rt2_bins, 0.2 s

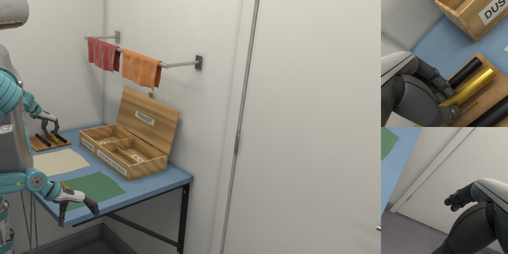R 260 -194 852, 17 -2 -99, 98 -10 17, 96, tips 15 -12 123, 21 106 124, 4 106 125. L 332 588 842, 4 1 -100, -97 -23 -4, 12, tips 15 -33 124, 22 -60 125, 5 -61 125. Base. Camera -52 -1382 1675, 49 80 -36, 87 -49 9

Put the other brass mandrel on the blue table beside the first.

0 128 128 128 128 128 128 0 128 128 128 128 128 128 128 128 128 128 128 133 128 128 128 254 128 128 128 128 128 128 128 128 128 128 128 128
